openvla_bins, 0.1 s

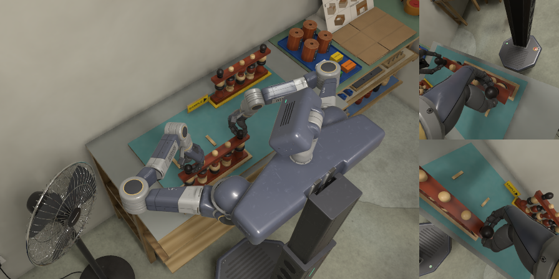R 130 -29 1766, 24 74 63, -69 -33 64, 28, tips 14 23 124, 24 66 126, 6 67 125, -10 43 56, -22 42 51. L -83 114 1663, -34 56 75, -93 -13 -33, 28, tips 15 -23 125, 24 -66 126, 6 -66 125, -10 -42 56, -22 -42 51. Base. Camera 1650, 1 -57 -82

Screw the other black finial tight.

128 128 128 128 154 165 34 128 128 128 128 128 128 128 128 128 128 128 128 128 128 128 127 128 128 127 154 165 36 128 128 128 128 128 128 128 128 128 128 128 128 128 128 128 128 128 128
